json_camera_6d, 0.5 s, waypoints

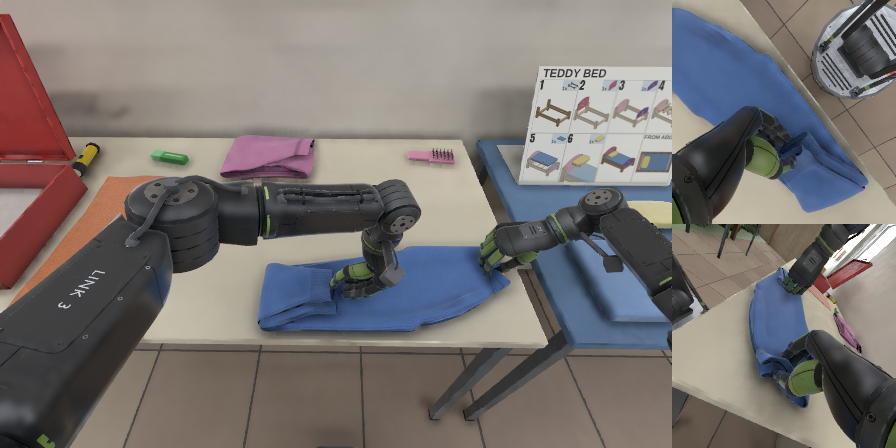R 341 98 705, -20 65 74, -98 -14 -14, 2, tips 18 41 123, 22 60 125, 4 57 125, -13 53 122, -27 54 109. L 12 123 634, -74 43 51, -67 -51 -54, 22, tips 15 -28 124, 21 -65 126, 4 -66 125, -12 -66 122, -28 -68 109. Base. Head 0 48. Camera 610, 0 -67 -74
{"right": {"position": [0.341, 0.098, 0.705], "rotation": [-0.017, 0.750, -0.661, -0.980, -0.145, -0.139], "gripper": 0.002, "thumb": [0.018, 0.041, 0.123], "index": [0.022, 0.060, 0.125], "middle": [0.004, 0.057, 0.125], "ring": [-0.013, 0.053, 0.122], "little": [-0.027, 0.054, 0.109]}, "left": {"position": [0.012, 0.123, 0.634], "rotation": [-0.028, 0.744, -0.668, -0.671, -0.509, -0.539], "gripper": 0.022, "thumb": [0.015, -0.028, 0.124], "index": [0.021, -0.065, 0.126], "middle": [0.004, -0.066, 0.125], "ring": [-0.012, -0.066, 0.122], "little": [-0.028, -0.068, 0.109]}, "base": [0.000, 0.000, 0.000], "head": [0.001, 0.837]}

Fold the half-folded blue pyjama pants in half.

{"right": {"position": [0.343, 0.103, 0.708], "rotation": [-0.019, 0.748, -0.663, -0.983, -0.136, -0.125], "gripper": 0.000, "thumb": [0.022, 0.078, 0.101], "index": [0.020, 0.036, 0.115], "middle": [0.005, 0.045, 0.119], "ring": [-0.013, 0.052, 0.122], "little": [-0.027, 0.054, 0.109]}, "left": {"position": [0.027, 0.117, 0.629], "rotation": [-0.027, 0.744, -0.668, -0.671, -0.509, -0.540], "gripper": 0.023, "thumb": [0.015, -0.028, 0.124], "index": [0.021, -0.065, 0.126], "middle": [0.004, -0.066, 0.125], "ring": [-0.012, -0.066, 0.122], "little": [-0.028, -0.068, 0.109]}, "base": [-0.001, 0.000, 0.000], "head": [0.002, 0.837]}
